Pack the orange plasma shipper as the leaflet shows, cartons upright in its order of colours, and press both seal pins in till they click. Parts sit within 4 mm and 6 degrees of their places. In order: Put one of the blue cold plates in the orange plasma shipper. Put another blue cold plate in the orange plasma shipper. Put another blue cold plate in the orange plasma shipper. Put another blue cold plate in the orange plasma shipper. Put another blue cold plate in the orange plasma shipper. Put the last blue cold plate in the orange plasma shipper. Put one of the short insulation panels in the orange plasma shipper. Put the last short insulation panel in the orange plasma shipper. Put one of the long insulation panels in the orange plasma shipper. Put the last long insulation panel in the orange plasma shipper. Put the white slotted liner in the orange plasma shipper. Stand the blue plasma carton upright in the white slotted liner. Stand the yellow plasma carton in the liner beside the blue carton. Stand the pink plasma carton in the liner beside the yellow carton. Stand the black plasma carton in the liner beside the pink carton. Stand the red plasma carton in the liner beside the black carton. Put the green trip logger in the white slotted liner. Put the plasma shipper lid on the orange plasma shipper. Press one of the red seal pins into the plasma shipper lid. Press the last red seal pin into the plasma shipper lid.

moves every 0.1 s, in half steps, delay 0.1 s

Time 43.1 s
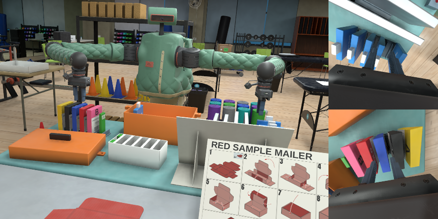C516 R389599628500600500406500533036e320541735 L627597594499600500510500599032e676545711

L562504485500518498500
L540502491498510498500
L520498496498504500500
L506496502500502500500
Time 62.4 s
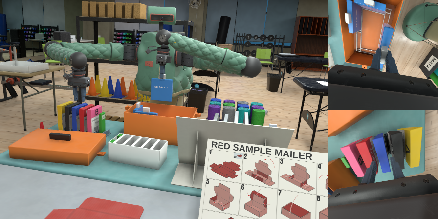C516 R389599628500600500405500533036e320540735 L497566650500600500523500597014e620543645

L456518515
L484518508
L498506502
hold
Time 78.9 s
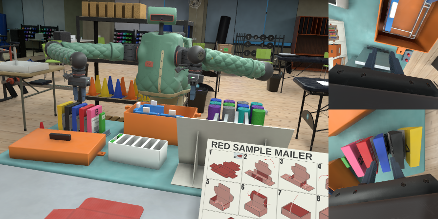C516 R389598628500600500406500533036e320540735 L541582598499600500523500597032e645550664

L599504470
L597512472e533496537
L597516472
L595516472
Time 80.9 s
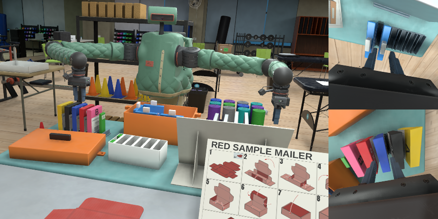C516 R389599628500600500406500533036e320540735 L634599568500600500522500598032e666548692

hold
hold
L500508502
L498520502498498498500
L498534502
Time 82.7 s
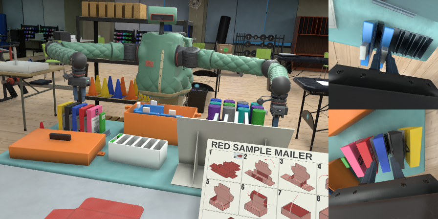C516 R389599628500600500405500533036e320540735 L634610568501600500521500598014e666550692

L498456502
L500424504
L500396504
L498386504e488488478
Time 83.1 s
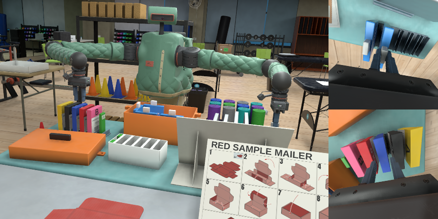C516 R389599628500600500405500533036e320540736 L634602568501600500521500598014e667549692

L494386504e486486476
L484388510e486488478
L470396519e488490480
L447412537
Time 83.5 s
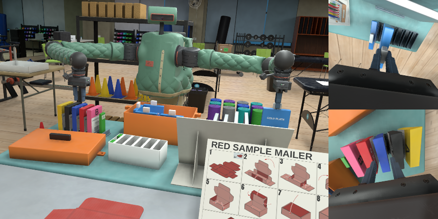C516 R389599628500600500406500533036e320540736 L633578569501600500521500598014e666545690

L429438551
L417464560
L411484562
L405494564
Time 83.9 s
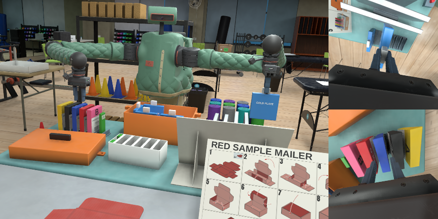C516 R389599628500600500405500533036e320540736 L619565579501600499521500598014e667544692

L407498564
L409498564
L407498566
L407498566
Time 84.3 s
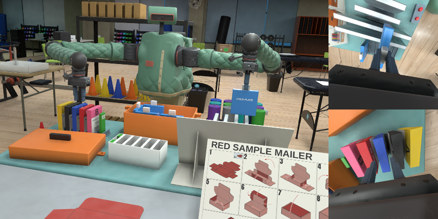C516 R389599628500600500406500533036e320540735 L596565594501600499521500598014e667544693

Re508504488 L407500566e488498480
L405502566
L407500564500502500500
L407502564
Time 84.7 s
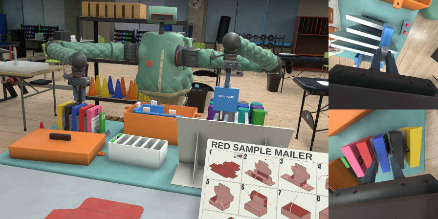C516 R389599628500600500405500533036e320539735 L579566606501600499521501598014e666543691

L405502566
L407500566
Re506506490 L407500566e465502451
L407500566e461500445
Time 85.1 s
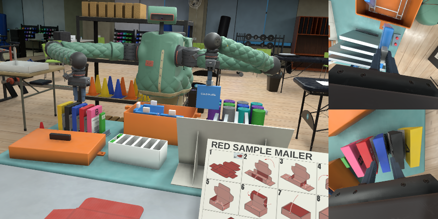C516 R389599628500600500406500533036e320540735 L559567620501600499522501598014e662545684

L407500566e455506439
L407502564e449506435
L405502564e441504431
L415500560
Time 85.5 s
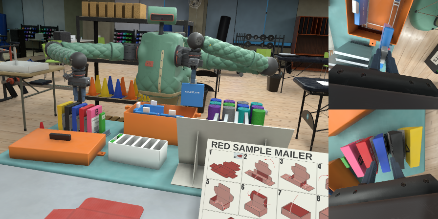C516 R389599628500600500405500533036e320540735 L539568633501600499522501598014e653545673

L427502553
L455508533
L478514520
hold
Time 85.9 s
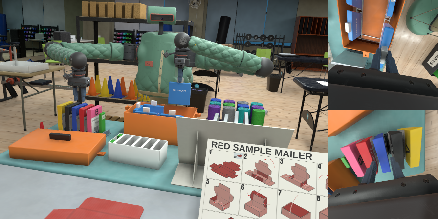C516 R389599628500600500405500533036e320540735 L524569643501600499522500598014e644545663

L498500504
L498496502
hold
L498498502
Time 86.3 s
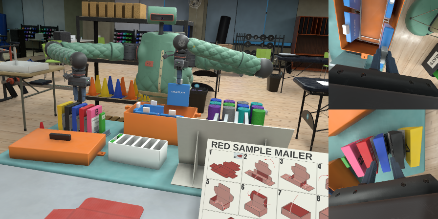C516 R389599628500600500405500533036e320540735 L523571644501600499522500598014e643546663

L498512502
L498530502
L498552504
L498572504
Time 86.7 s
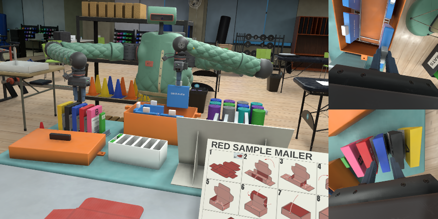C516 R389599628500600500406500533036e320540735 L523577644501600499522500598014e644549664

L498580504e506526504
L500580504
L500568502
L498554502
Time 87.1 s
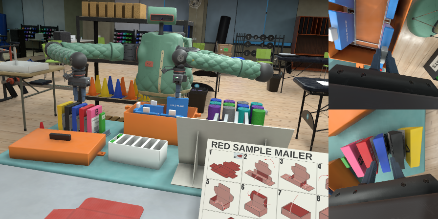C516 R389599628500600500405500533036e320540735 L523593644501600499522500598014e646553665

L498538504
L500526504
L500518502
L500514502
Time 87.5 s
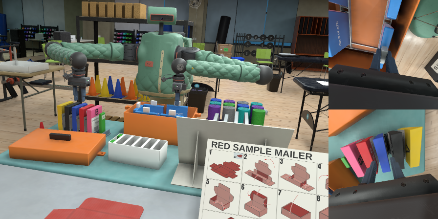C516 R389599628500600500405500533036e320540735 L523604644501600499522500598014e646557666

L498506502
hold
L498500504500502500500
hold
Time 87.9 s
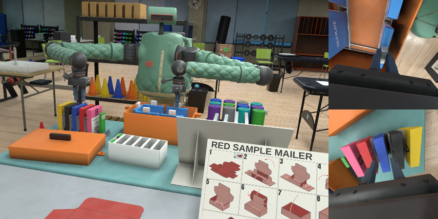C516 R389599628500600500405500533036e320540735 L523605644501600500522500597014e646557666

hold
L500496502500500500500
hold
hold
hold
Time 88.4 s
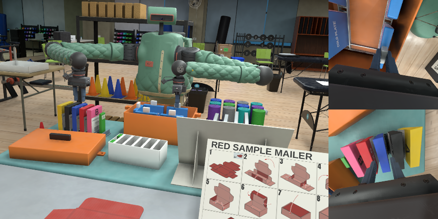C516 R389599628500600500405500533036e320540735 L523605644501600500522500597014e646557666

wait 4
L500494502500500500510
L500496502
hold
hold
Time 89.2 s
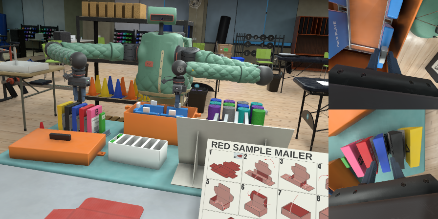C516 R389599628500600500405500533036e320540735 L523605644501600500523500597023e646557667

hold
L498490504
L498474504
L502448500
L508418494500500500508
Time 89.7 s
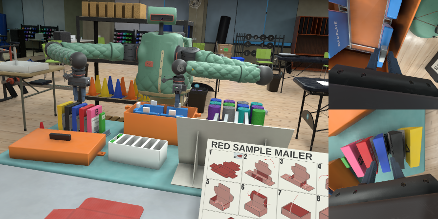C516 R389599628500600500405500533036e320540735 L523603644501600500523500597024e646557666

L522408482
L543418467
L563442453
L575464441
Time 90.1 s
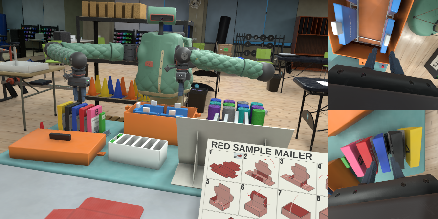C516 R389599628500600500405500533036e320540735 L530584638500600500523500597032e651550671

L581484438
L583494436e529490537
L583500436
L583502436
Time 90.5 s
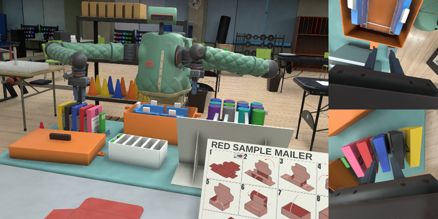C516 R389599628500600500406500533036e320540735 L546582626500600500523500597032e658548679

L581508438
L583512436
L581512436
L579514438
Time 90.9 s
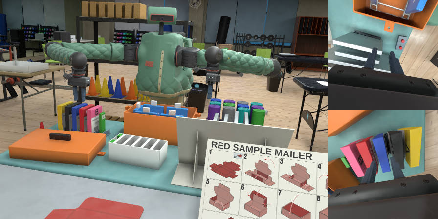C516 R389599628500600500406500533036e320540735 L565584611500600500523500597032e664548687

L581516438
L581516438
L581516436
L579516436e494500488
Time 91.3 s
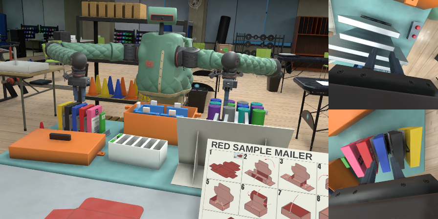C516 R389599628500600500405500533036e320541735 L583588596500600500523500597032e666548691

L579514436
L579514438
L581516438
L581516436
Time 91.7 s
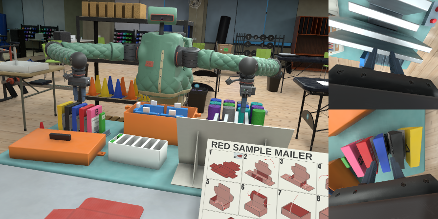C516 R389599628500600500405500533036e320540735 L603593580500600500523500597032e665548690

L579516436
L579516436
L575514439
L565510447498498500500
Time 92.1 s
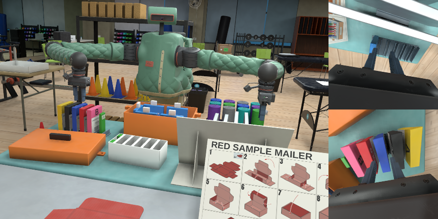C516 R389599628500600500405500533036e320540735 L620596567500600500523500597032e663550686

L547506461e475504464
L531504475
L514498488
hold
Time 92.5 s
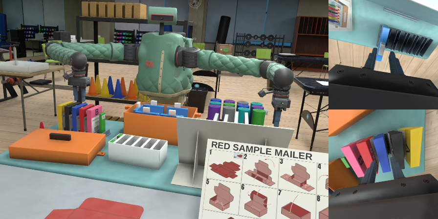C516 R389599628500600500405500533036e320541735 L631599558500600500522500598032e660550682

hold
hold
L498498502
L498508502500502500500
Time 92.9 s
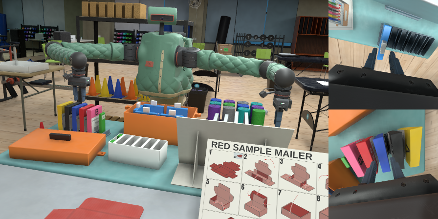C516 R389599628500600500405500533036e320541735 L632599557500600500522500598032e660550682

L496520502
L496534502
L498540504
L500532504
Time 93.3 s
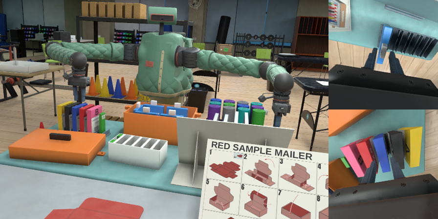C516 R389599628500600500405500533036e320541735 L631606557500600500523500597032e660552682

L500520504
L498506502
hold
L498496502500500500468
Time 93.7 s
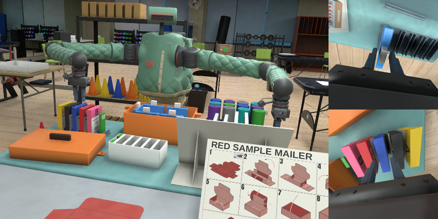C516 R389599628500600500405500533036e320541736 L631610557500600500523500597032e660553682

hold
hold
hold
hold
hold
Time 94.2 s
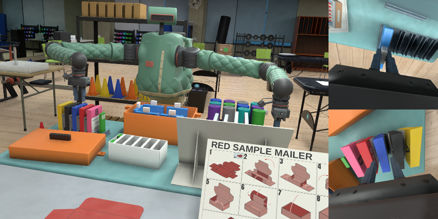C516 R389599628500600500405500533036e320541735 L631610557500600500523500597013e660553682

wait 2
L498480502
L500460502
L500428504
L498402504
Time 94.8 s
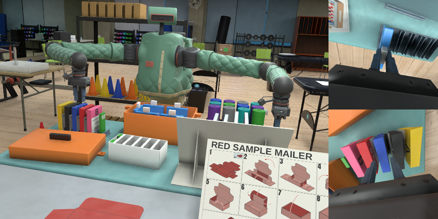C516 R389599628500600500405500533036e320541736 L632607557500600500523500597014e660552682

L498388504
L496390504e483480474
L490390508e482478476
L478396516500498500500e484482478
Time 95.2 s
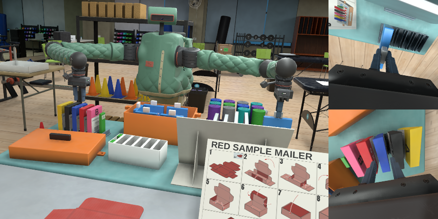C516 R389599628500600500406500533036e320541736 L631585557500600500523500597014e659548680

L459412527500490500500
L443432539498478500500
L433456547498470500500
L427474551500466500500
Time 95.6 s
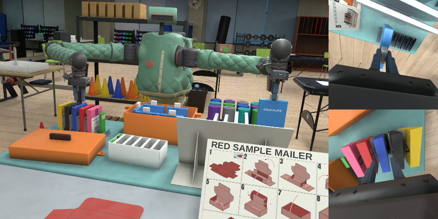C516 R389599628500600500405500533036e320540736 L622566564500600500511500599014e660545681

L425488551502464500500
L423494551500462500500
L423496553500462500500
L425496555500464502500
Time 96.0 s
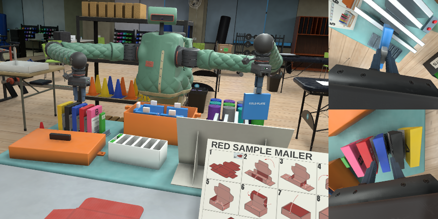C516 R389599628500600500406500533036e320540735 L607565573501600500487500599014e661545683

L423496555500464502500e494498490
L423496553500462500500e490500486
L423496553502462500500e488502482
L423498553502464500500e486506480
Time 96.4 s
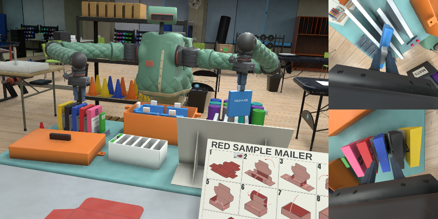C516 R389599628500600500405500533036e320540735 L589565585501600500457501590014e661545683

L423496553500464500500e484504478
L425496553500464500500e484504476
L423496553500462502500e481504474
L421496552500462502500e479504470
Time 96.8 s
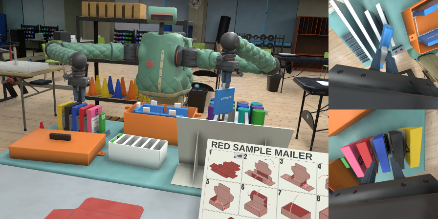C516 R389599628500600500405500533036e320540735 L575565595501600500437500578014e660545682

L423496553500464500500e477504466
L425496553500464500500e473502463
L425496553500464500500e471502463
L421494552500462500500e467502459
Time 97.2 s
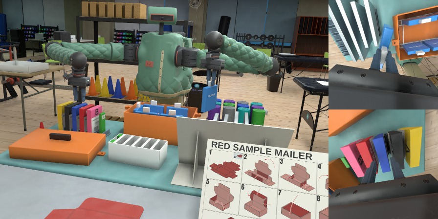C516 R389599628500600500405500533036e320540735 L559565605501600500418501557014e656545677

L423494553500462502500e465504457
L427498551500466502500e465504457
L437510545500472500500e469504463
L449520535500478500500
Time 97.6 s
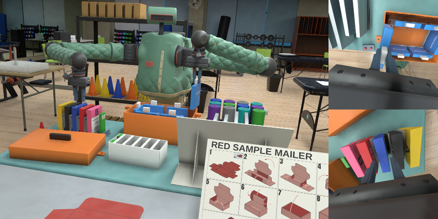C516 R389599628500600500405500533036e320540735 L542565616500600500405500532014e651545670

L472524521500488500500
L490520510
L496510504
hold
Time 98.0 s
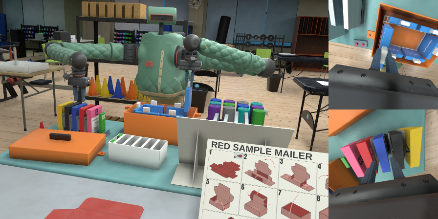C516 R389599628500600500405500533036e320540735 L535571621501600500403501522014e648546668

hold
hold
L500510504
L500530504
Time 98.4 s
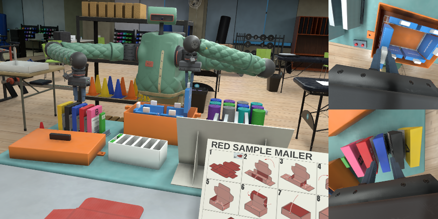C516 R389599628500600500405500533036e320540735 L535571621500600500403500523014e648546667

L500554504
L500572502
L500582502
L500580504500500502500
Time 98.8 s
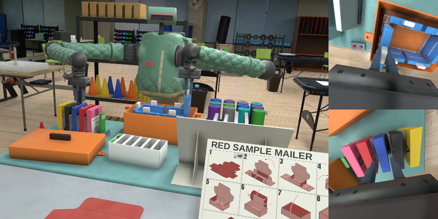C516 R389599628500600500405500533036e320540735 L535583621500600500403500523014e649550669

L500564504e500518502
L500552504e494510496
L498536502
L498526502
